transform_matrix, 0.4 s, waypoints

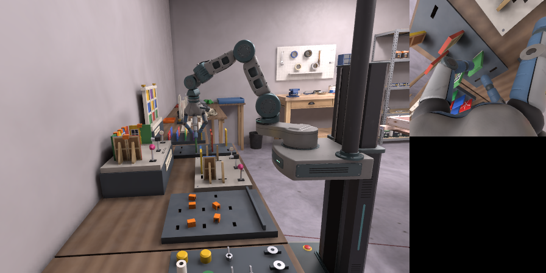R 533 -243 128, 1 -14 -99, 100 8 0, 28, tips 0 -23 158, 124 0 138, 0 24 158, -124 0 138. Base. Camera 421 988 402, 5 -97 -24, -100 -4 -5
matrix: -0.075 0.997 0.007 0.533 0.987 0.075 -0.142 -0.243 -0.142 -0.003 -0.990 0.128; gripper: 0.028; thumb: 0.000 -0.023 0.158; index: 0.124 0.000 0.138; middle: 0.000 0.024 0.158; ring: -0.124 0.000 0.138
base: 0.000 0.000 0.000

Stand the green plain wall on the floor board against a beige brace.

matrix: -0.073 0.997 0.011 0.538 0.985 0.074 -0.155 -0.261 -0.155 -0.001 -0.988 0.117; middle: 0.000 0.023 0.158; ring: -0.123 0.000 0.138
